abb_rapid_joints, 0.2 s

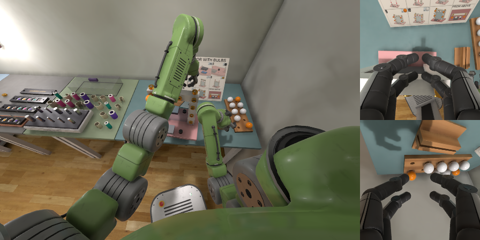R joints 2 -21 39 114 77 140 101, 395 -387 917, 14 -72 -68, 98 2 18, 35, tips 18 -25 147, 18 25 147, -18 25 147, -18 -25 147. L joints -40 45 61 19 126 133 -127, 572 -192 1090, 31 -15 -94, -43 -90 0, 4, tips 19 10 146, 18 -10 146, -18 -11 147, -18 11 146. Torso joints 634. Base. Camera 102 -21 1470, 55 -15 -82, -27 -96 0
T_ROB_R: MoveAbsJ [1.6,-21.0,38.7,113.7,76.6,140.1,101.3], vmax, fine, tool0;
T_ROB_R: g_MoveTo 34.5;
T_ROB_R: Set_thumb [18.0,-25.2,146.9];
T_ROB_R: Set_index [18.4,25.3,146.8];
T_ROB_R: Set_middle [-18.4,25.3,147.0];
T_ROB_R: Set_ring [-18.4,-25.1,146.6];
T_ROB_L: MoveAbsJ [-40.4,44.9,61.0,19.1,125.7,133.2,-126.7], vmax, fine, tool0;
T_ROB_L: g_MoveTo 4.4;
T_ROB_L: Set_thumb [18.5,10.3,146.3];
T_ROB_L: Set_index [18.4,-10.2,146.3];
T_ROB_L: Set_middle [-18.4,-10.6,147.0];
T_ROB_L: Set_ring [-18.4,10.5,146.4];
Set_torso [633.7];
Set_base [0.0,0.0,0.0];

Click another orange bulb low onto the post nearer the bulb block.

T_ROB_R: MoveAbsJ [17.4,-14.5,41.4,105.7,82.7,145.3,92.5], vmax, fine, tool0;
T_ROB_R: g_MoveTo 34.4;
T_ROB_R: Set_thumb [18.0,-25.0,146.9];
T_ROB_R: Set_index [18.4,25.5,146.7];
T_ROB_R: Set_middle [-18.4,25.2,147.0];
T_ROB_R: Set_ring [-18.4,-25.6,146.5];
T_ROB_L: MoveAbsJ [-40.4,45.0,61.0,19.0,125.6,133.3,-126.7], vmax, fine, tool0;
T_ROB_L: g_MoveTo 4.6;
T_ROB_L: Set_index [18.4,-10.4,146.0];
T_ROB_L: Set_middle [-18.4,-11.4,146.6];
T_ROB_L: Set_ring [-18.4,11.0,147.0];
Set_base [0.2,-0.1,0.0];
